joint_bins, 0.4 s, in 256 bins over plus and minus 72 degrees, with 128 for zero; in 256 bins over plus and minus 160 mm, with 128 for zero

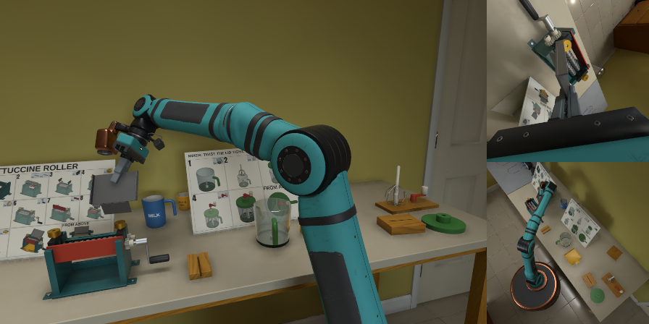R joints -17 12 74 37 94 -28, 704 334 248, -19 57 -80, -68 51 52, 2. Base. Camera -170 430 472, 84 -49 -23, -51 -86 -3

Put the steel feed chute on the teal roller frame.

126 139 123 140 139 117 0 128 128 128
